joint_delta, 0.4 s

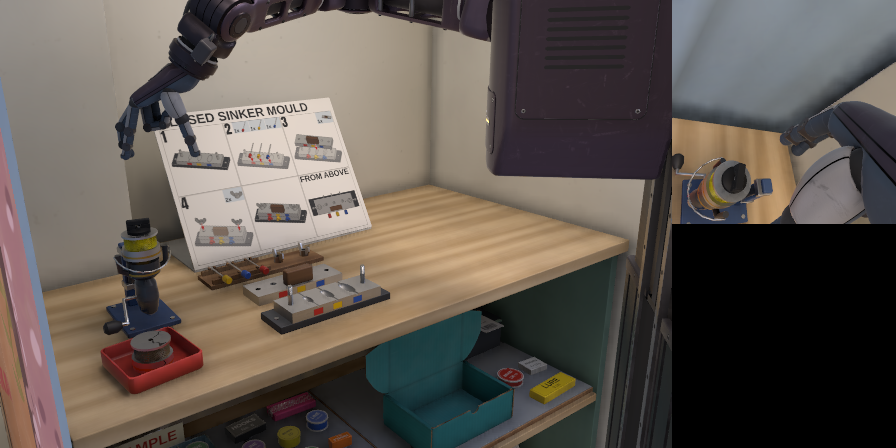R joints 105 37 -107 105 65 -62 67, 553 -77 264, 0 0 -100, 99 17 0, 80, tips 12 -7 104, 20 86 106, 6 85 105, -9 34 56, -18 33 50. Torso joints 714. Base. Camera 127 683 422, 22 -93 -31, -97 -23 -3

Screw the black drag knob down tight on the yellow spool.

done
